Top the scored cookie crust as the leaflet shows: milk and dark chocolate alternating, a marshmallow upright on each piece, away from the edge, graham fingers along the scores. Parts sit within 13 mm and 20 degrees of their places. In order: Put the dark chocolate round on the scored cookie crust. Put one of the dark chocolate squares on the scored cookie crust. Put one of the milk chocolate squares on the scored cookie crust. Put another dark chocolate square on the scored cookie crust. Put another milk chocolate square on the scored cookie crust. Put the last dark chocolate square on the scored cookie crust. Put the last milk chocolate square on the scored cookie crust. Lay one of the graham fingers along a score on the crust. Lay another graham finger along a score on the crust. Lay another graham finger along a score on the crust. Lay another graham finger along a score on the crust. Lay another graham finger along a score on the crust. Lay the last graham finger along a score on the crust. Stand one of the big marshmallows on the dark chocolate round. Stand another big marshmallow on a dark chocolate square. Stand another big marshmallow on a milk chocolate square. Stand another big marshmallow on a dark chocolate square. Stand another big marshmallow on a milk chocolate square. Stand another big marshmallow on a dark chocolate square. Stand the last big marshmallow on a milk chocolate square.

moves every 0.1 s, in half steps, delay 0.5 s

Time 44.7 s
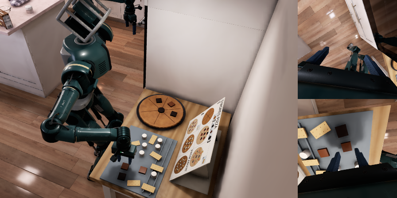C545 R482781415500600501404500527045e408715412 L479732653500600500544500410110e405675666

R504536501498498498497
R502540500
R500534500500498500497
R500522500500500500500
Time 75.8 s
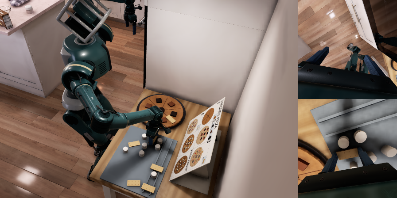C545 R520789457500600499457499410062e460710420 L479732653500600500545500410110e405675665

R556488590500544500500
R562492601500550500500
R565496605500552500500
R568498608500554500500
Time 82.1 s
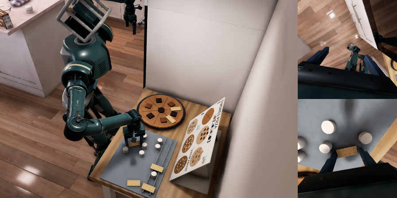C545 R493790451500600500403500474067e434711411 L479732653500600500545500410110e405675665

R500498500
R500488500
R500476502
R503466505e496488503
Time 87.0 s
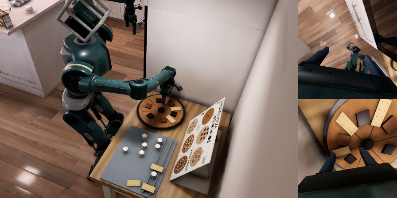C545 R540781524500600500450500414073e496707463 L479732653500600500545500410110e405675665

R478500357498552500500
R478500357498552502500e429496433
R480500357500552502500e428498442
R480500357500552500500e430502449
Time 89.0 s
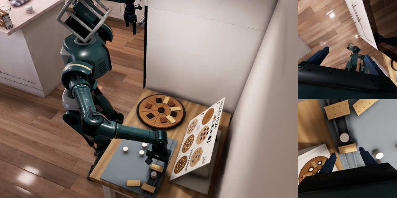C545 R523781412500600500408500539073e451708416 L479732653500600500545500410110e405675665

R498534502e505502503
R500528502
R498520500500500500497
R500512498
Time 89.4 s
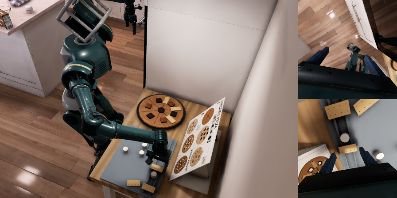C545 R524782412500600500408500539073e451708416 L479732653500600500545500410110e405675665

R500506498500500500497
hold
R500500502500500500497
R500498500
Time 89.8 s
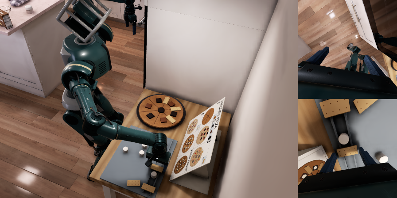C545 R523788413500600500408500538067e452709417 L479732653500600500544500410110e405675665

R500488500
R500476500
R501464506
R499462515500502500500
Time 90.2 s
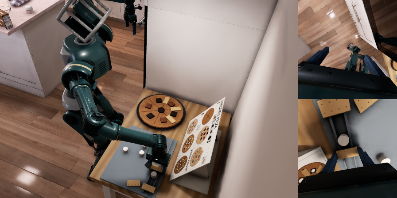C545 R523789412500600500408500538064e453710417 L479732653500600500545500410110e405675665

R498472537500504500500
R497488562500508500500
R497494593500512500500
R496494615500514500500e516488507
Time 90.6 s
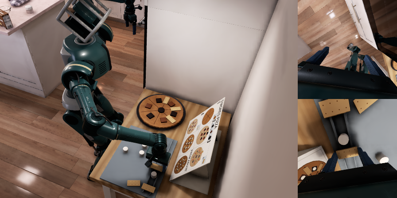C545 R523786412500600500408500538062e451708416 L479732653500600500545500410110e405675665

R495494630500516500500e527482513
R494498638502518502500
R495500640502518502500
R495500640500518500500
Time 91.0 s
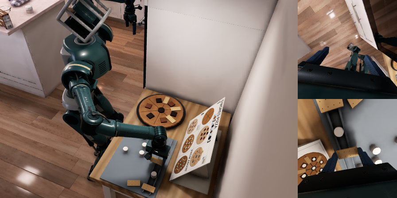C545 R523781420500600500409500541062e450707416 L479732652500600500545500410110e405675665

R493500641500518500500
R493500641502518500500e570488549
R494498638502518500500
R494498638500518500500
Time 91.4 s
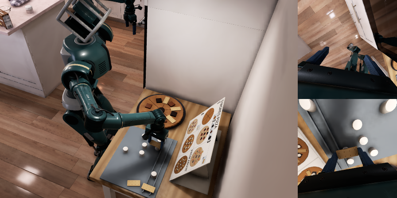C545 R522780450500600500415500553062e458704420 L479732653500600500545500410110e405675665

R495500640500518502500
R495502640502518500500e575494593
R494502634502518500500e565496593
R493502624500516500500
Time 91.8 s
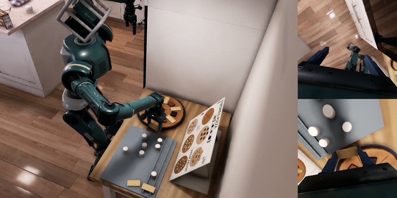C545 R520780480500600500423500563062e473702430 L479732653500600500545500410110e405675665

R497504601500514500500
R498506578502510500500
R498506549502506500500
R498506529
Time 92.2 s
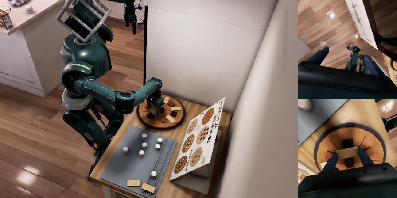C545 R519780510500600500432500573062e488701449 L479732653500600500545500410110e405675665

R501508512500502500500
R501508504
hold
hold
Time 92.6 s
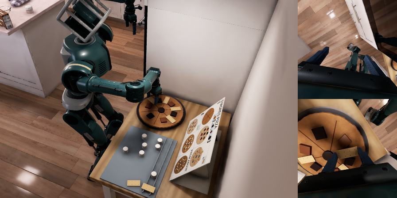C545 R518781530500600500439500579062e495703463 L479732653500600500545500410110e405675665

hold
R497510505
R494522509502498498500
R497526507
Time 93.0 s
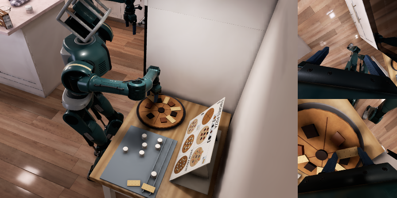C545 R518783532500600500440500580062e496704465 L479732653500600500544500410110e405675665

R502522498
R505516493
R505510493500500500507
hold
hold
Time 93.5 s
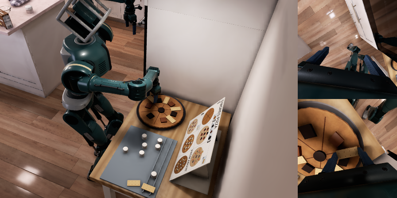C545 R517786533501600501439500579062e496706466 L479732653500600500545500410110e405675665

hold
R502498500
R502488500
R500476498
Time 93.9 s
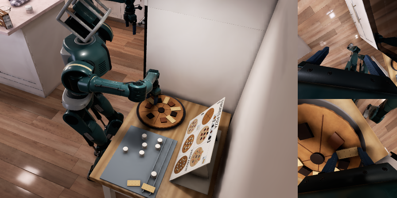C545 R518788532501600501439500579068e496707465 L479732652500600500544500410110e405675665

R499464494
R499462486500500500504
R498474464500496500500
R497490439500494500500
R495500409498490500500e464488426
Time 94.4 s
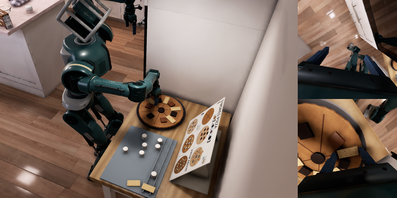C545 R518787532501600501439500579069e496706465 L479732653500600500545500410110e405675665

R495500387498488500500e451490412
R496498372500488502500e437494403
R494500364500486502500e426498403
R493502362500486500500
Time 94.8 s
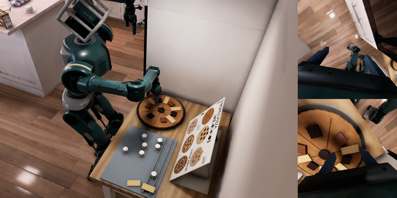C545 R518781527501600501437500578073e493703457 L479732653500600500545500410110e405675665

R493500360500486500500
R493500362498486500500
R495500362498486500500
R493502362498486500500e418508452
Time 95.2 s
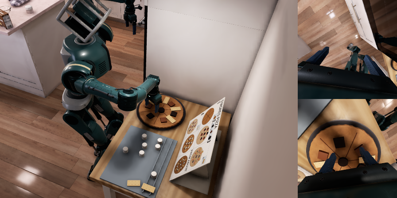C545 R517780506501600500432500573073e484701443 L479732653500600500544500410110e405675665

R493502362500486500500e422506461
R493500362500486500500
R493500362498486500500
R495500362498486500500
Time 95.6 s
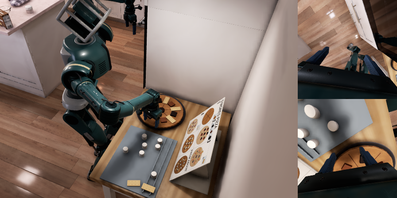C545 R516781476501600501425500566073e466703425 L479732653500600500545500410110e405675665

R495500360498484500500
R493500362500484500500
R493500362500486500500
R494502366498486498500e500500500
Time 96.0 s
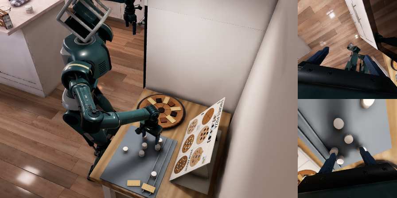C545 R514781444500600501418500557073e446706415 L479732652500600500544500410110e405675665

R497502378498488498500e513498503
R499498398498490500500e520500506
R498500423498492500500e522500508
R500500451498494500500e515502505
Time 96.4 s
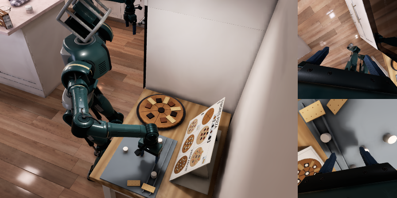C545 R513781414500600501412500547073e440708413 L479732653500600500545500410110e405675665

R500500471498496500500e511504504
R499502488e507498503
R501504496e502498502
Re500502500
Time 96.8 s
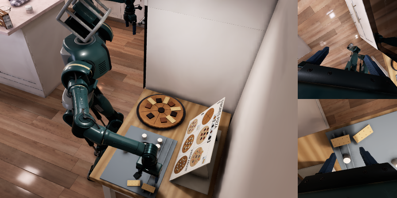C545 R512781390500600501409500540073e444708414 L479732652500600500545500410110e405675665

R500504500
hold
hold
R501514506
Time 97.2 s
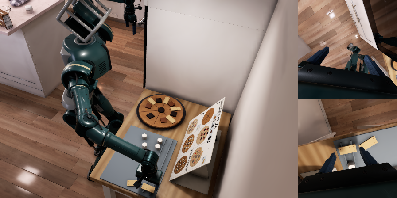C545 R512781384500600500408500538073e445708414 L479732652500600500544500410110e405675665

R502528508500500500497
R501534506
R500528502500500500497
R500520502
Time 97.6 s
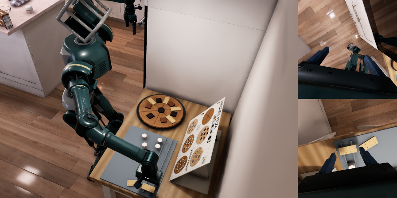C545 R512782384500600500408500538073e445709414 L479732653500600500544500410110e405675665

R500512502500500500497
hold
R500502500500500500497
hold
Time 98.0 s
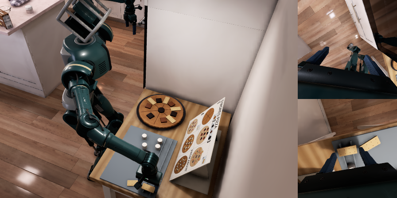C545 R512787385500600500408500538068e447711415 L479732653500600500545500410110e405675665

R500498500500500500497
R500488500
R500476500
R501464504500500500496
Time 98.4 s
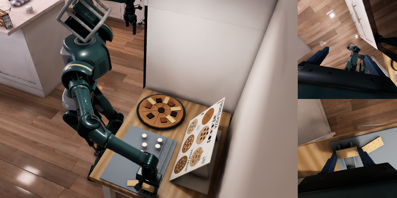C545 R512789386500600500408500538065e447711415 L479732653500600500545500410110e405675665

R501460514500498500508
R499472535500496500500
R498488558500494500500
R498496586502490500500
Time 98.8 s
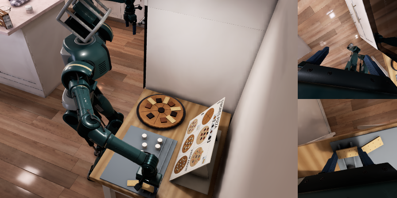C545 R512788386500600500408500538062e446710414 L479732652500600500545500410110e405675665

R498496609502486500500
R497494623500484500500e489492498
R499496629500484502500
R497498631502486502500
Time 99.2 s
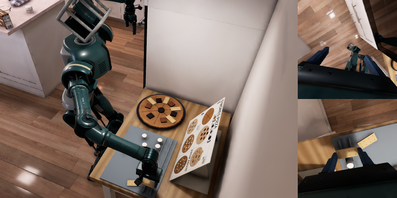C545 R512781391500600500407500536062e442709413 L479732653500600500545500410110e405675665

R497502633502486500500
R497500629502484500500
R497500631502484502500e548488514
R497500631502484502500e562482522
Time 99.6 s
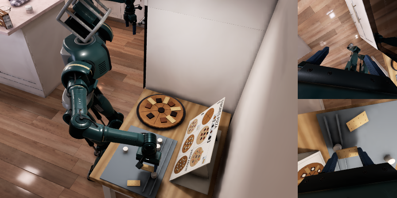C545 R512780414501600499404501527062e439707413 L479732653500600500545500410110e405675665

R499500631500484500500e567480527
R497500629502484500500
R497500631502484500500
R499498631502484500500
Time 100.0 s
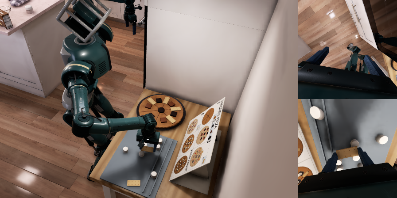C545 R511780442500600500401500516062e445706414 L479732652500600500544500410110e405675665

R497500629500484500500
R498502625500486500500e587490572
R498504617502486500500e576494572
R497506595502488500500e561500567
